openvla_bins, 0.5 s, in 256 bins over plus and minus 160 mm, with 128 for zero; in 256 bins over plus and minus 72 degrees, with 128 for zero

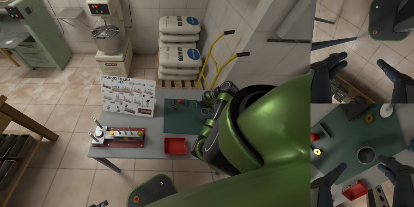R 341 34 888, 3 61 80, 87 38 -32, 73, tips 0 -46 146, 12 45 147, -12 44 147. L -242 552 636, -11 36 93, 38 88 -29, 70, tips 0 44 145, 12 -43 147, -12 -43 147. Base. Head -28 54. Camera 1731, 0 -58 -81

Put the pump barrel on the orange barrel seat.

132 130 132 128 128 128 150 128 128 128 128 128 128 128 128 128 128 128 128 128 128 128 142 128 128 128 128 128 128 128 128 128 128 128 128 128 128
